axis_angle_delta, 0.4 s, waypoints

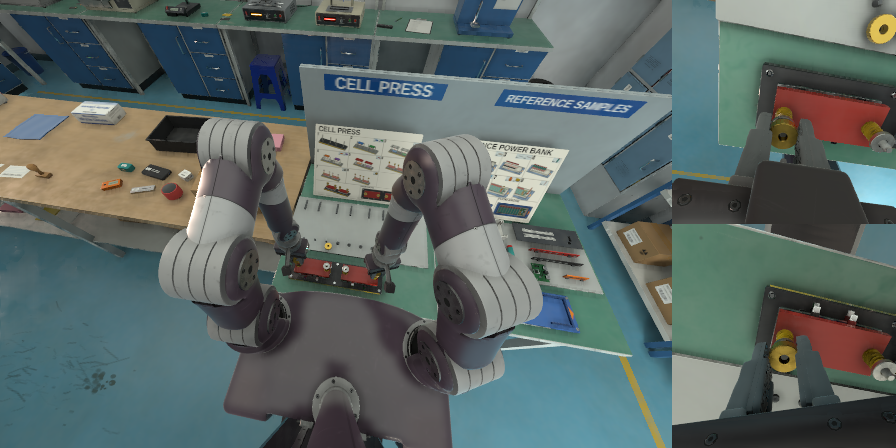R 282 -80 915, 0 0 -100, -40 92 0, 25. L 287 194 914, 2 0 -100, -1 -100 0, 25. Base. Camera 10 12 1633, 52 9 -85, 16 -99 0

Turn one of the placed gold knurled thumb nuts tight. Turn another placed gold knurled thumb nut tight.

right position: 0.1 0.0 0.0; rotation: 0.00 0.00 -1.00 52.5; gripper: 1.8
left position: -0.2 0.1 -0.1; rotation: 0.02 0.00 -1.00 53.4; gripper: 1.8
base: 0.0 0.0 0.0
